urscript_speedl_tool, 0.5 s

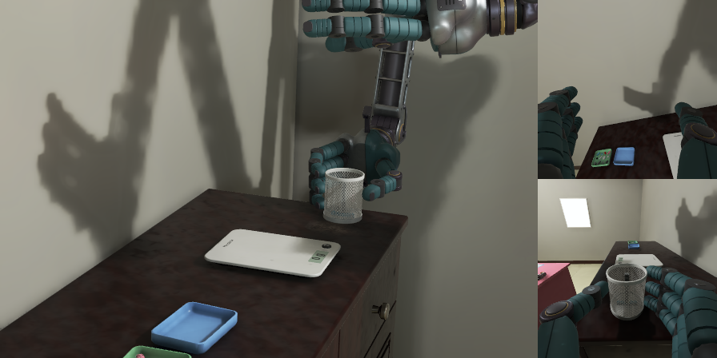R 176 566 1805, -35 14 -93, -94 0 35, 76, tips 0 -54 232, 37 50 235, 0 50 235, -37 49 235. L 100 171 1390, -98 14 17, 21 37 90, 202, tips 0 120 232, 37 -117 234, 0 -117 234, -37 -117 234. Camera 626, 1 29 96, 100 -3 0

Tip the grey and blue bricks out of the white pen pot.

speedl(in_tool([0.044, -0.003, -0.002, 0.02, -0.04, 0.05]), a=5) # right
rq_move(182) # right
set_thumb([0.000, 0.013, -0.003]) # right
set_index([0.000, -0.007, -0.001]) # right
set_middle([0.000, -0.007, -0.001]) # right
set_ring([0.000, -0.009, -0.002]) # right
speedl(in_tool([0.000, 0.000, 0.000, 0.00, 0.00, 0.00]), a=5) # left
rq_move(0) # left
set_thumb([0.000, 0.000, 0.000]) # left
set_index([0.000, 0.000, 0.000]) # left
set_middle([0.000, 0.000, 0.000]) # left
set_ring([0.000, 0.000, 0.000]) # left
